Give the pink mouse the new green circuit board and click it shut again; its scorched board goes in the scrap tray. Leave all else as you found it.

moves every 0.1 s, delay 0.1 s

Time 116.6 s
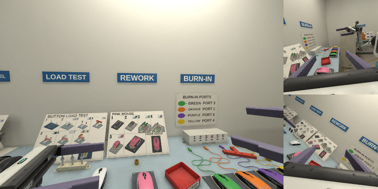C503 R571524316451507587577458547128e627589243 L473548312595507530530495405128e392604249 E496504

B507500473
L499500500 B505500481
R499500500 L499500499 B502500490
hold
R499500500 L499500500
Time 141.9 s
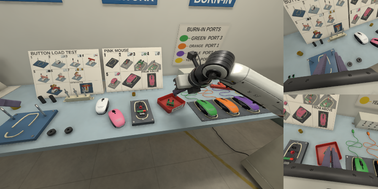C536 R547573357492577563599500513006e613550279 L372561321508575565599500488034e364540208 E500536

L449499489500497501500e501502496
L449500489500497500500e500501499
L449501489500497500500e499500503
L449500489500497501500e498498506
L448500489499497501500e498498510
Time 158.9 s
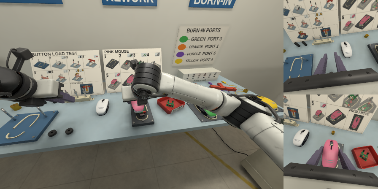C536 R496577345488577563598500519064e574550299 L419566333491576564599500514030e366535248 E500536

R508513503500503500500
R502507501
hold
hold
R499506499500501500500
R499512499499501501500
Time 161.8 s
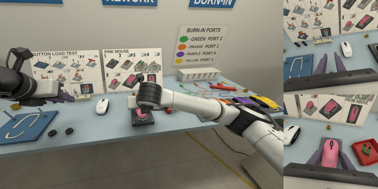C536 R500589346491577563599501513064e578557297 L419566333491576564599500514030e366535248 E500536

R500498500499501501524 L500501500500500500520
hold
hold
hold
R500502499499500500500
L500500500
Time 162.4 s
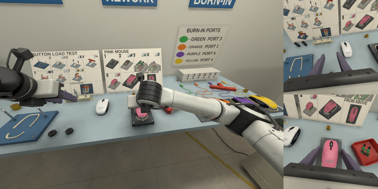C536 R500589346491577563599502512088e578557297 L419566333491576564599500514050e366535248 E500536

R500499499 L500500499
R500490500 L501498494
R501480500 L503497489
R508471497 L502498492
R516466494e511477501
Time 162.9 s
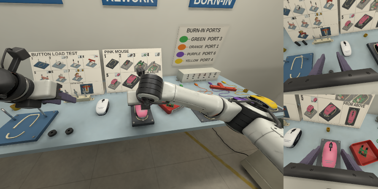C536 R501581345491577563599502513088e578553297 L420565330491576564599500514050e366535247 E500536

R527471491500499499500e525472497
R535477488e535478491 Le500498499
R538482487
R535484488500500499500
R526489491
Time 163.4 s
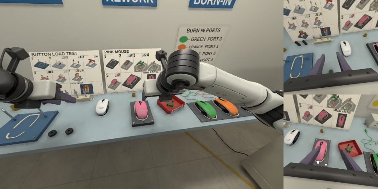C536 R517569340491577563599501514088e591544294 L420565330491576564599500514050e365535247 E500536

R517491494e517491492
R509496497e510490495
Re502497499
hold
hold
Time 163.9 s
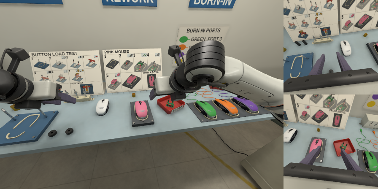C536 R524565337491577563599500514088e599541290 L420565329491576564599500514050e365535247 E500536

hold
hold
hold
hold
hold
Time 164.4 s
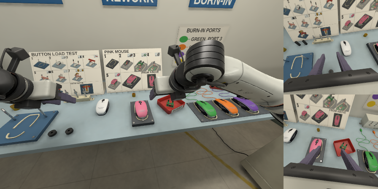C536 R523565337491577563599500514088e599541290 L420565330491576564599500514050e365535247 E500536

hold
hold
hold
hold
hold
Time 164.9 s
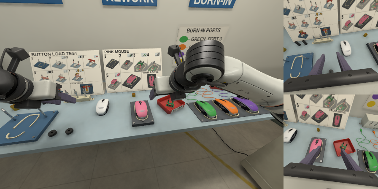C536 R523565337491577563599500514088e599541290 L420565330491576564599500514050e365535247 E500536

done
